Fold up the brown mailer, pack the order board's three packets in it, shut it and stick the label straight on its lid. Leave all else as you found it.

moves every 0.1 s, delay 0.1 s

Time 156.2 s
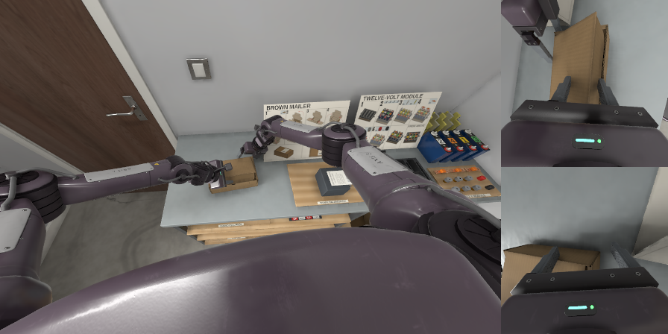C558 R492681379462592513591534525100e554578315 L473667343539581544518540410054e392572275 E488558

L500504498494499499497
L500502498491500499500
L500503497489500498500
L501504496486500497500
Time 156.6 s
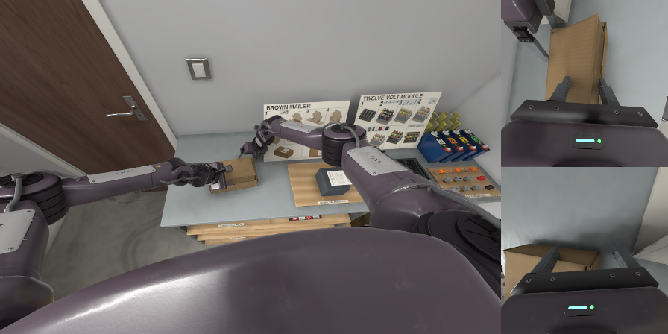C558 R492681378462592513591534525100e554578315 L473669342540583538519533408054e393571277 E488558

L501505496483500497500
L501505497482500497500e519497516
L501505497482500497500
L500504498483500497500
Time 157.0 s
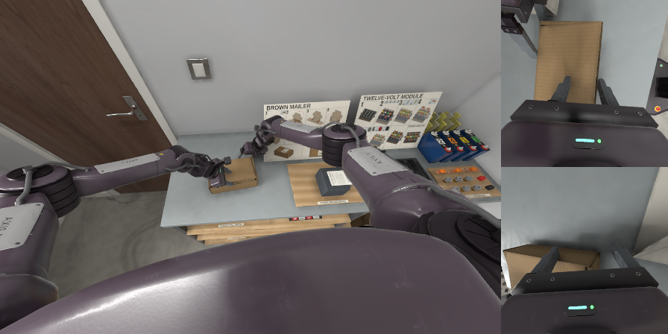C558 R492682378462592512591534526100e554578315 L474671341545588517520509402051e400570282 E488558

L500503498486500497500
L500503498492500498503
L500504498
L500504498
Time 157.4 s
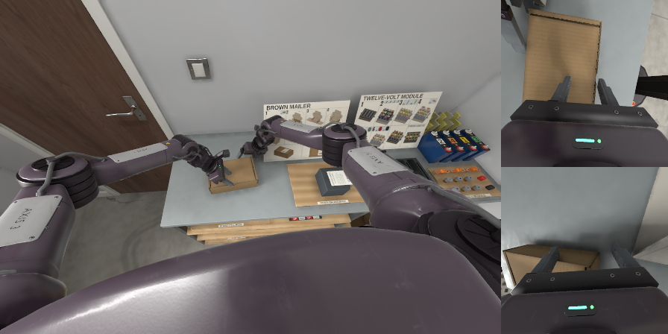C558 R492682378462592512591534526100e554578315 L473672341548588503520492402051e404571285 E488558

L501504498
L501504498499500500503
hold
hold
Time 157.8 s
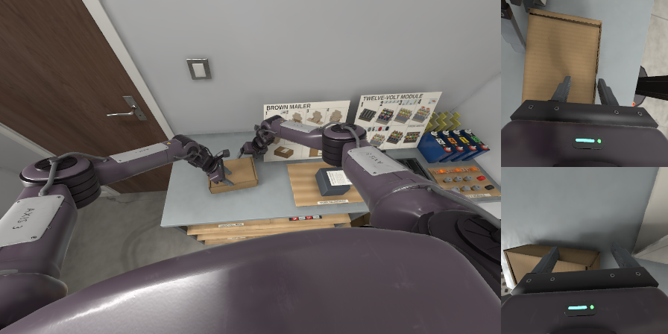C558 R492681379462592513591534526100e554578315 L474672342548588503520492402051e405571285 E488558

hold
L500504498
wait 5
R500499499
hold
hold
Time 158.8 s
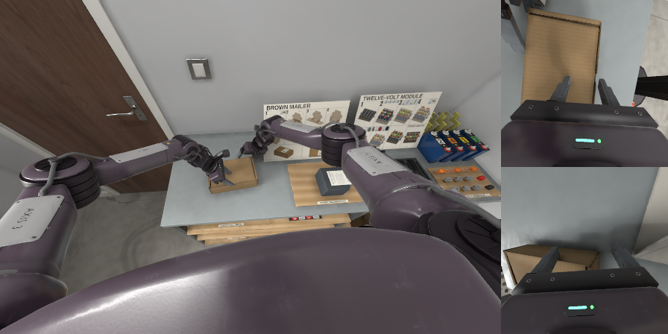C558 R492681379462592513591534526100e554578315 L473672341548588503520492402054e405571285 E488558

hold
R504486503500500500460 L500492498501501501500
R509472505500500500460 L499480500503502501460
R517459498501499498460 L491474513510509499460
R525454486501497495500 L482476524517517497460
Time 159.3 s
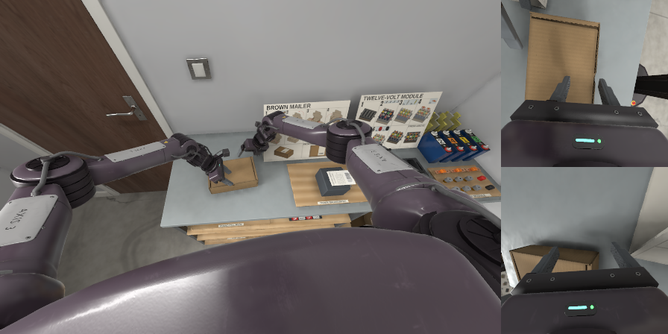C558 R494674379463592513591533526099e563573316 L473667342548588505517496401054e401567283 E488558

R533458474501492492460e541471499 L476486531521522495500
R538467465501487491463 L474496534521524494500
R546476465503479491500 L477501530517520495500
R553483471506471493500 L484501522513514497500
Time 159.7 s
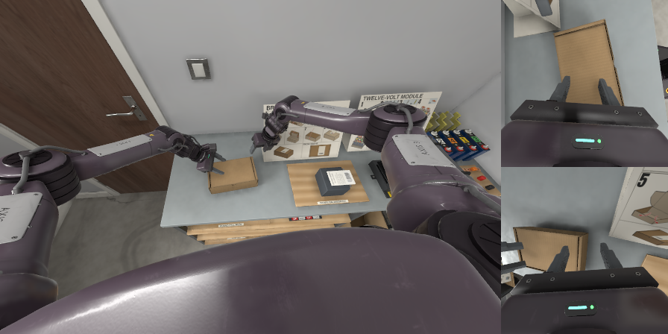C558 R509657369472595511589522540052e583561313 L462663356557581512485525404054e402565285 E488558

R558490477508464496500 L493500510507507498500
R561495481509458498500 L498499502503502500460
R561497484510456499500e534484474 L500499498501500500471
R560497486511456500500e529485475 L499499498
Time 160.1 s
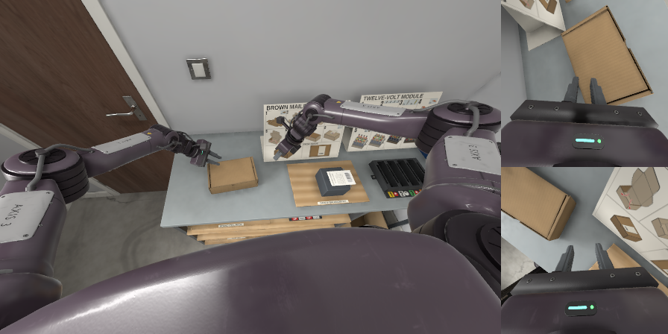C558 R531653360473596509560510579041e598556304 L459663360560579514477534409014e403566285 E488558

R560498486511456500500
R560499487512457500500
R559499487513457500500
R560500486513457501500
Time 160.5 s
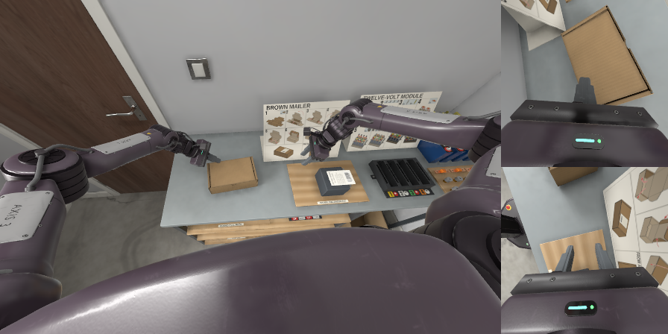C558 R561652354467594505491492599041e613550288 L459663361560578514477534409000e402566285 E488558

R559501485514456501500
R558503486515455501500
R556505487516455502500
R553506488516455503500
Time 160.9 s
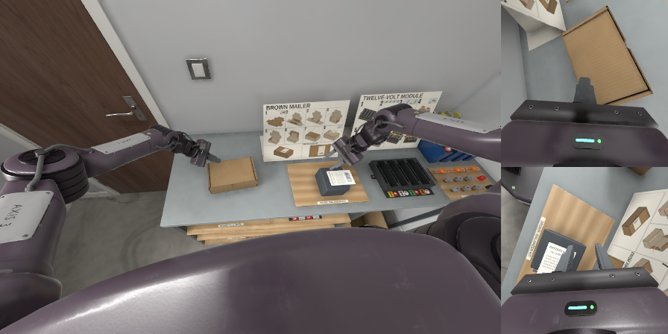C558 R587653349462593502433472569041e617549282 L459663361560579514477534409000e402566286 E488558

R549508488516457502500
R544509490516460502500
R534507491513468502500
R524505493509477502500
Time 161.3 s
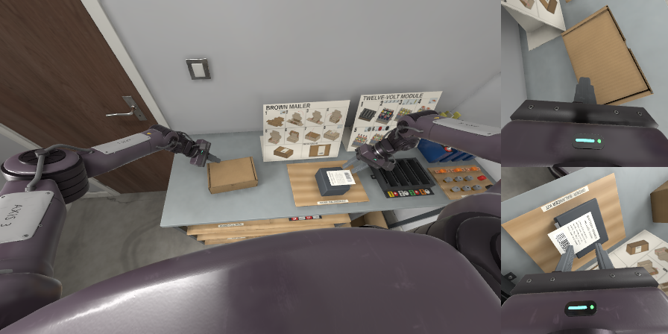C558 R608657344458591499410459510041e615550284 L459663361560579514477534409000e402566286 E488558

R512502495505487501500
hold
hold
hold
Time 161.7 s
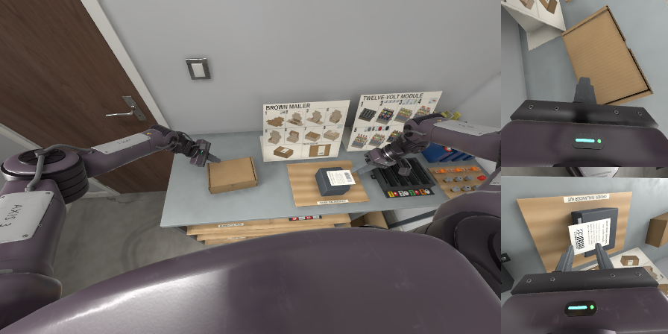C558 R613659343457590497410457493041e614551286 L458663361560579514477534409000e402566285 E488558

hold
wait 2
R498499499 L499499498
hold
hold
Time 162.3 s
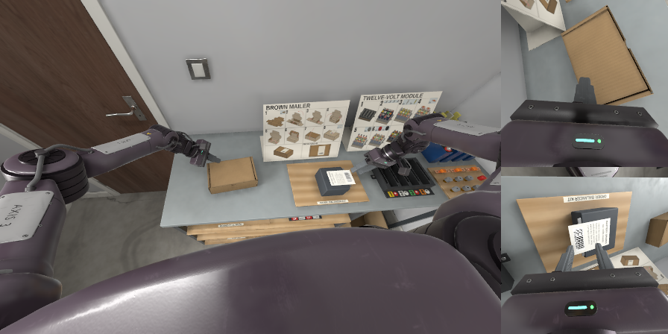C558 R613659343457590497410457493041e614551286 L459663360560579514477534409000e402566285 E488558

hold
R497513498
R496527497
R496531497 L499499499
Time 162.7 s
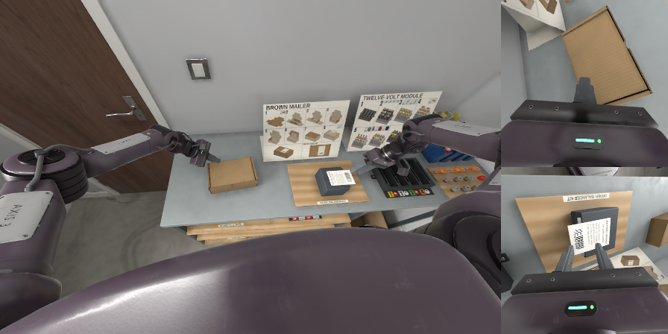C558 R613661344457590498410457493041e614552287 L459663361560579514477534409000e402566286 E488558

R497527498
R495514498
R495501498
R496494498
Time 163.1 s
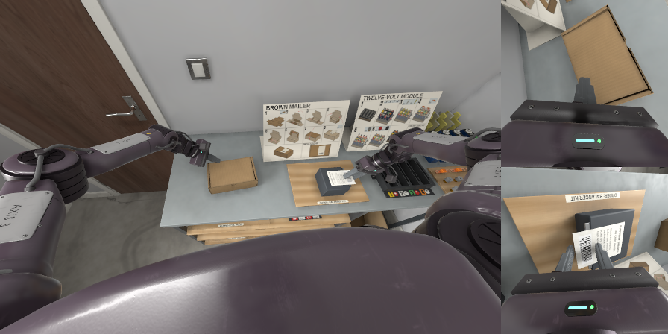C558 R610672343457590497410457493041e611558289 L458663360560579514477534409000e402566285 E488558

R497493498
R497492499
R496491499
R495490499
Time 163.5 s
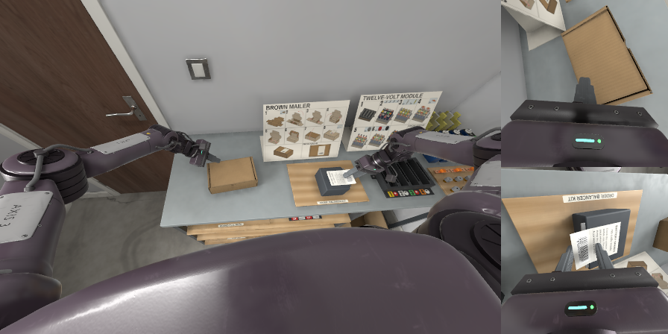C558 R610670343457590497410457493041e612556289 L458663361560579514477534409000e402566286 E488558

R495490498
hold
R498497498
hold
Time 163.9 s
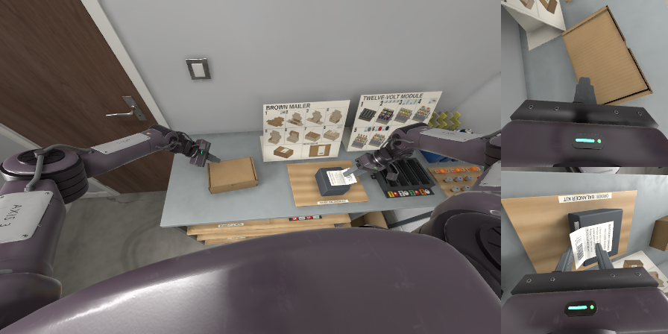C558 R608667343457590498410457493041e613554287 L458663361560579514477534409000e402566285 E488558

R499499499500500500460
hold
hold
hold
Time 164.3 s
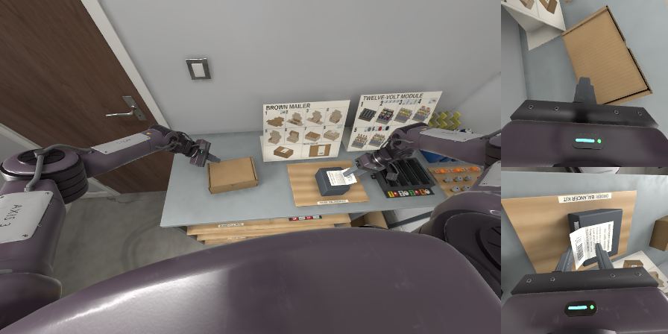C558 R608667343457590497410457493041e613554287 L458663360560579514477534409000e402566285 E488558

hold
hold
hold
hold
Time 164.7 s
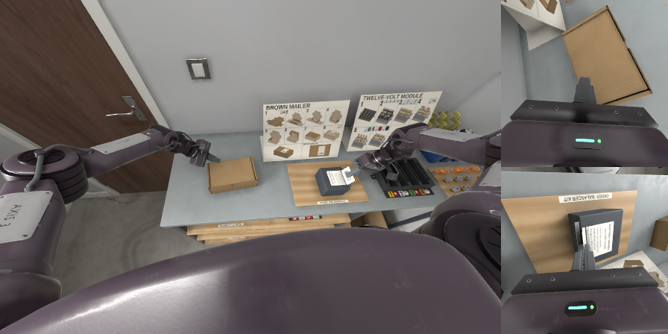C558 R608667343457590497410457493000e613554287 L458663360560579514477534409000e402566285 E488558

R499498498
hold
R499496498
R498493498
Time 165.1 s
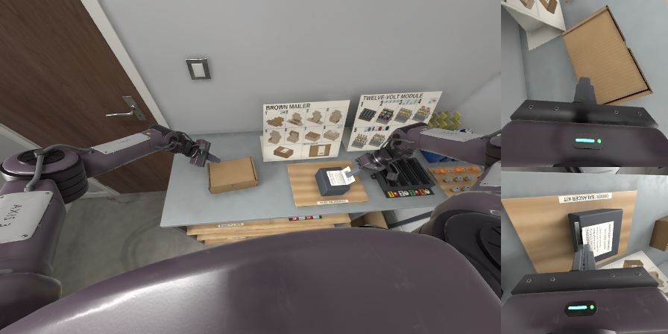C558 R608667343457590497410457493000e613554287 L458663360560579514477534409000e402566285 E488558

R496490498
R495486498
R494481498
R492476498
